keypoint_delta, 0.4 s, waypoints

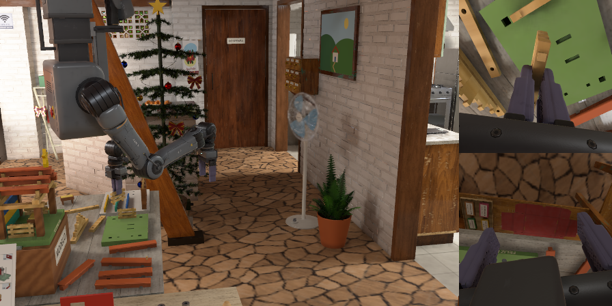R -107 613 1986, 0 100 0, 46 0 -89, 94. L -536 709 2069, 0 100 0, 87 0 -50, 11. Base. Camera 1692, 0 25 97, 100 1 0

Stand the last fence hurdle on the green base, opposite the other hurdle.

R500500500 L530543418485500499516500502 B500500500
